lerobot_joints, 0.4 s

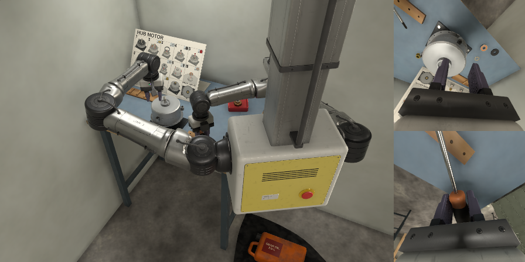R joints 86 -14 -97 83 90 -85 -100, 373 210 892, -6 -2 -100, 29 -96 0, 31. L joints 109 63 -107 97 99 -88 30, 519 401 1008, 0 -1 -100, 6 100 -1, 41. Torso joints 273. Base. Camera -666 278 1922, 72 -3 -69, -9 -100 -4
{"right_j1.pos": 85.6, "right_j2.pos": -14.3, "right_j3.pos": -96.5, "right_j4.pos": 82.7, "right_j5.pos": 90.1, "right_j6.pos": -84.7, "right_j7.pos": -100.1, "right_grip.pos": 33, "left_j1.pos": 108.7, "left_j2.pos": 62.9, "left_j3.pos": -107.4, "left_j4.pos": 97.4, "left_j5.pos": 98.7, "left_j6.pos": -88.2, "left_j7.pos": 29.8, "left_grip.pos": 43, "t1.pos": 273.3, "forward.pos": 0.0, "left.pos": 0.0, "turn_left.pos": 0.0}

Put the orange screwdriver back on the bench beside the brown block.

{"right_j1.pos": 81.5, "right_j2.pos": -18.0, "right_j3.pos": -101.3, "right_j4.pos": 79.3, "right_j5.pos": 85.8, "right_j6.pos": -82.5, "right_j7.pos": -134.4, "right_grip.pos": 27, "left_j1.pos": 101.0, "left_j2.pos": 64.8, "left_j3.pos": -108.5, "left_j4.pos": 87.4, "left_j5.pos": 95.0, "left_j6.pos": -81.4, "left_j7.pos": 17.2, "left_grip.pos": 43, "t1.pos": 272.9, "forward.pos": 0.2, "left.pos": -0.1, "turn_left.pos": 0.0}
